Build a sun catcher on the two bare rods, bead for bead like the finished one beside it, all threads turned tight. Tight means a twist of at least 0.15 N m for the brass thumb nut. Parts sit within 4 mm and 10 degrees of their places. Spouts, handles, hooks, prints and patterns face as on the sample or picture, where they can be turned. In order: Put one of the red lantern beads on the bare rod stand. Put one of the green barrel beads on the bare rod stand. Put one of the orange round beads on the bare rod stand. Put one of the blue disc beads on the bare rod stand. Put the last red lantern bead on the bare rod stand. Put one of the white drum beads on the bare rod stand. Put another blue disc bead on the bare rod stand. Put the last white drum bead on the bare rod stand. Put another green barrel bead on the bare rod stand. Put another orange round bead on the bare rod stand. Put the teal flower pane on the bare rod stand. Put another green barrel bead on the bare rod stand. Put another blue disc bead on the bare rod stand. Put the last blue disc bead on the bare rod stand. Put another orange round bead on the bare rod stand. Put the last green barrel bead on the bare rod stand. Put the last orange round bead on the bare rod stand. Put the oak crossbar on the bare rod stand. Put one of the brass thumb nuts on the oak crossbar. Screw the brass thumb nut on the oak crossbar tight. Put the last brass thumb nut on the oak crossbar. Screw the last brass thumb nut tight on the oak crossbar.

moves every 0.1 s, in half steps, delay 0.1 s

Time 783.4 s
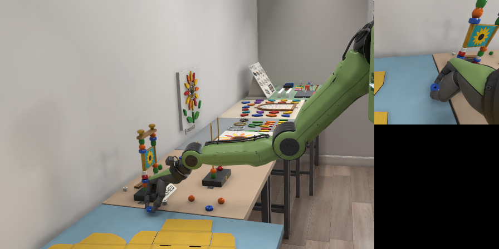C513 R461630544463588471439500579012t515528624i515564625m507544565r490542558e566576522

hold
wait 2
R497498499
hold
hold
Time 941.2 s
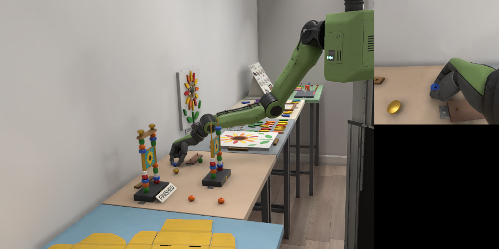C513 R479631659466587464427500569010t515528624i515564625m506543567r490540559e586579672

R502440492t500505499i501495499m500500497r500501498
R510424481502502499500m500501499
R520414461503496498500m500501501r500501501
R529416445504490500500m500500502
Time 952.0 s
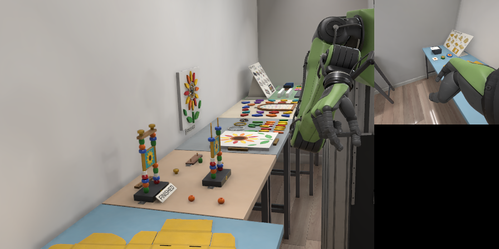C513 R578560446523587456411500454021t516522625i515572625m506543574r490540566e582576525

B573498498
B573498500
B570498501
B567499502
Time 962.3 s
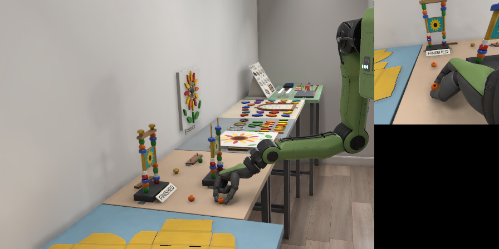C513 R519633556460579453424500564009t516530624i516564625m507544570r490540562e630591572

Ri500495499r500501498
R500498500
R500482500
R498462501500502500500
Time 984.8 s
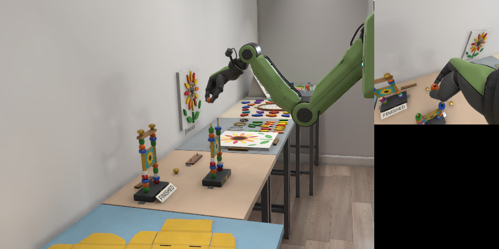C513 R518558618456587477454500589010t516529624i516561625m507545563r490544555e599571591

hold
hold
hold
hold
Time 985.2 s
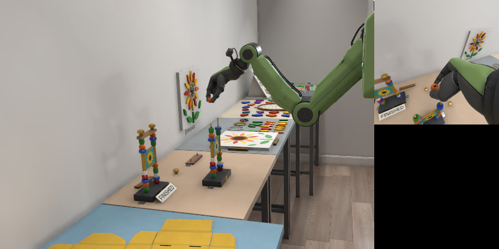C513 R518558618456587477454500589010t516529624i516561625m507545563r490544555e599571591

R516512505500504500500
R531528506500508500500
R533548506
R524554505500504500500
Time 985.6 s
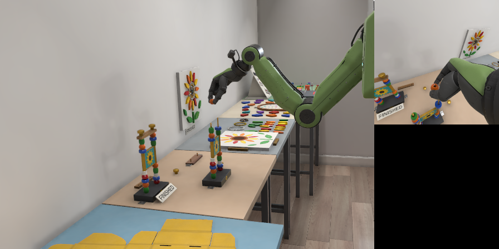C513 R522564619455587478457500590010t516529624i516561625m507545563r490544555e605574591

R513548502
R504534500
R500518500
Rt500510498
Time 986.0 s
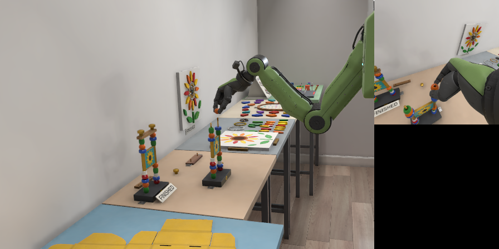C513 R524571619455587479458500591010t516529624i516561625m507545563r490544555e610578590

hold
hold
hold
R498504501
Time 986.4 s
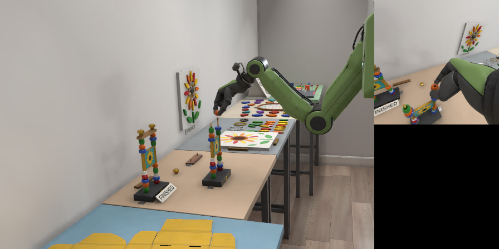C513 R524571619455587479458500591009t516529625i516561625m507545563r490544555e610578590

R499510503499500498500
R499516503
R501520502
R500530500
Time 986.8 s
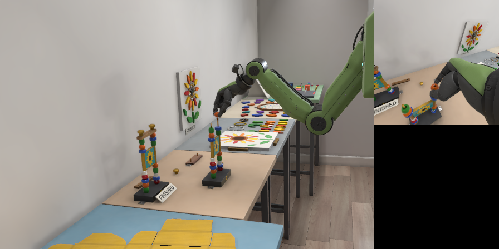C513 R524575620456587479458501591009t516529625i516562625m507545563r490544555e611579590

R500538500
R500538500500498500500
R500532500
R500518500
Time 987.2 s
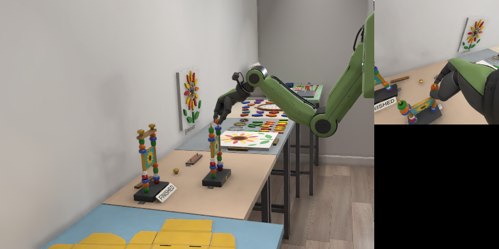C513 R524582620456587478457501590009t516529625i516562625m507545563r490544555e614581588

hold
hold
Rt500507498i501494498
R503498501t500502499i500498499
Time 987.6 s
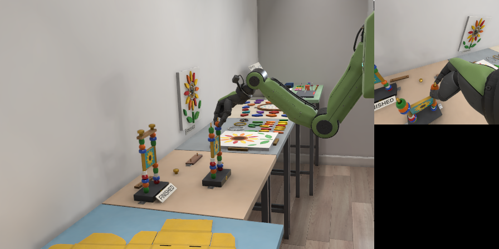C513 R524582620456587478457501590010t516529625i516562625m507545563r490544555e615581588

R520498507505502502500t500499500i500501500
R542502518509504504500t500498500i500502500
R570520530516504505500t500497500i500503500
R586536539521504504500t500495500i500508500m500500502r500498504
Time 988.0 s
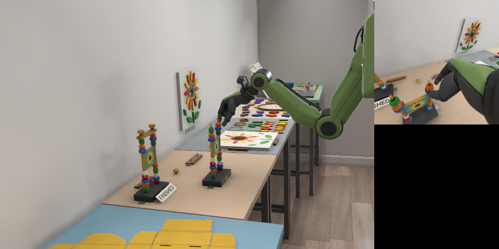C513 R531583623454587485459494591013t516527625i516564625m507545563r490544555e624584590

R594548545523504503500t499496500m500499507r500499505
R592548549521504504500t499498500m499499509r500499505
R590548550520502503500m499499507r500499505
R590548550519498501500m500500504r500499505
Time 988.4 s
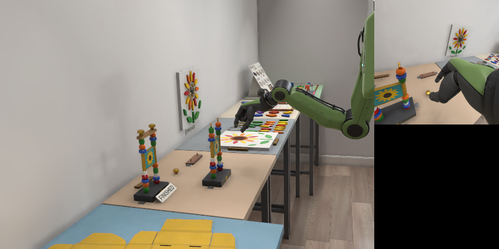C513 R552594635451587500461478589019t515523625i516571625m506543572r490541563e651585598

R592548549515496498500m500500502r500499504
R590548550512494498500m500500502
R591548552510490494500r500499501
R590548555507488492500
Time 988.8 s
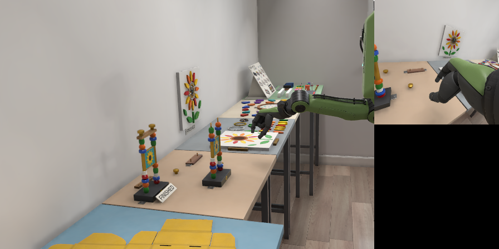C513 R571604646454588505455471585019t515523625i516571625m506543574r490540566e676572611

R590546555503488489500
R588544554501486486500
R588542554498484485500
R589542556495484482500
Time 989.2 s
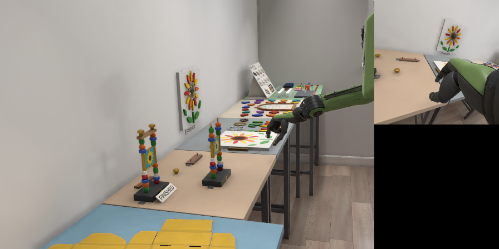C513 R587613656460592502446475580019t515523625i516571625m506543574r490540566e689549625

R590542555492484482500
R590540555491484480500
R592536554491486480500
R594532553492488482500
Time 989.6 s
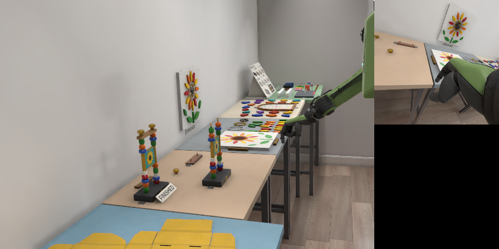C513 R607621667473596493435487575019t515523625i516571625m506543574r490540566e689531634

R596530552491488484500
R599526550492490486500
R602522546495492487500
R603518545498494488500
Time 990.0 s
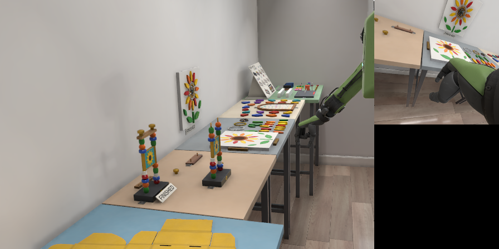C513 R627627677484598486429498570019t515523625i516571625m506543574r490540566e688525636

R604514542499496489500
R604512538500498491500
R595508534502498492500
R582506527503500494500
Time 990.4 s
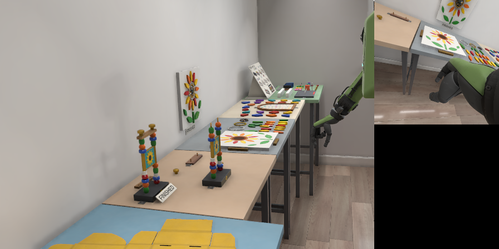C513 R650629686491599486427503568019t515523625i516571625m506543574r490540566e691526634

R559504519504500495500
R539502512
R520500507
hold
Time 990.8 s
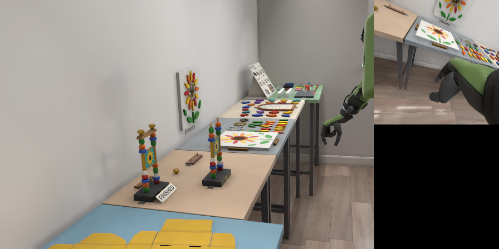C513 R658630688492599487427503568019t515523625i516571625m506543574r490540566e692528633

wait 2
R497498499
R499488498e500488500
R500474500e500474500
R500460500e500460500
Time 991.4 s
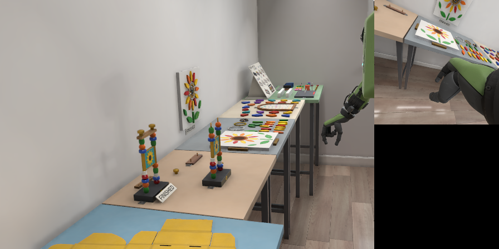C513 R658628688492599487427503568019t515523625i516571625m506543574r490540566e692526633

R499450498e497452504
R499442498e496446505
R501444497e497448504
R501446497e498450501
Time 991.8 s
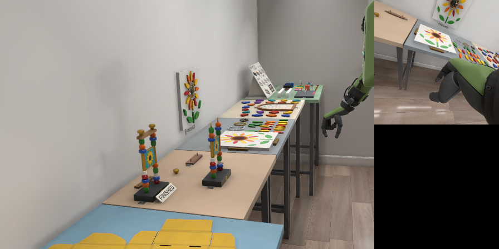C513 R657618689492599486427504568019t515523625i516571625m506543574r490540566e692515633

R500450496e500452500
R500450496e498452501
R500448496e498452501
R501448497e498452501
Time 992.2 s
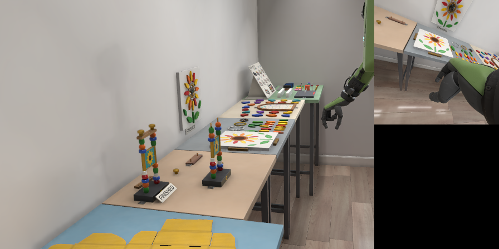C513 R658608688492599486427504568019t515523625i516571625m506543574r490540566e692505633

R501450497e500452500
R501450497e500452500
R501450497e500452500
R501454497e502456499
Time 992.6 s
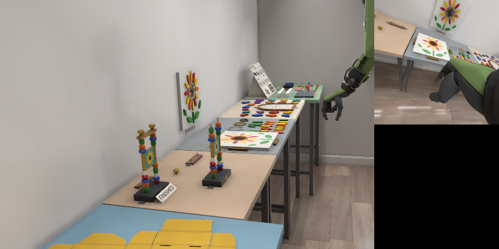C513 R658598689492599486427504568019t515523625i516571625m506543574r490540566e692495633

R501466497e504466495
R499482498e503480496
Re502494499
hold
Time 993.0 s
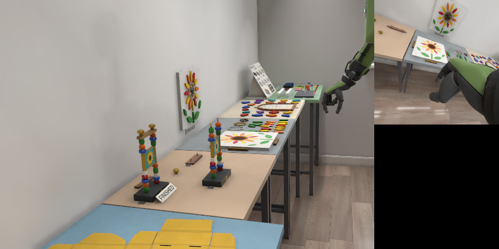C513 R658592688492599487427503568019t515523625i516571625m506543574r490540566e692491633

hold
hold
hold
B500500497
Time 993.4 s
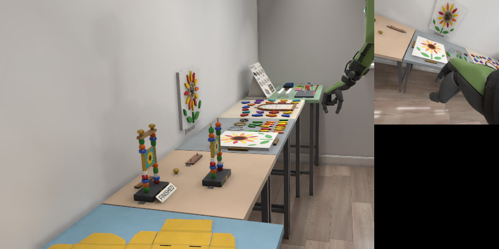C513 R658592688492599487427503568019t515523625i516571625m506543574r490540566e692491633

B500500488
B500500476
R503500498 B500500463
B500500453
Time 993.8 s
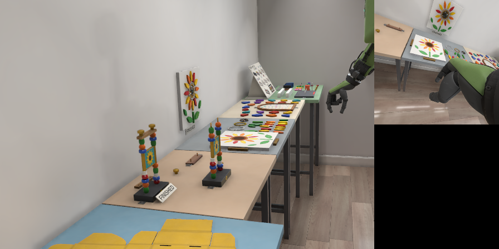C513 R667592688492599488431503572019t515523625i516571625m506543574r490540566e699491630

R504500500502502499500 B500500443
B500500435
R502500499 B500500428
B500500422
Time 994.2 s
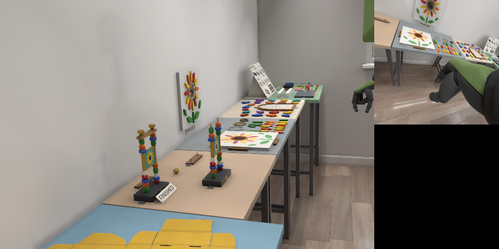C513 R698592682490599490446503584019t515523625i516571625m506543574r490540566e718491619

B500500419
B500500417
B500500417
B500500418
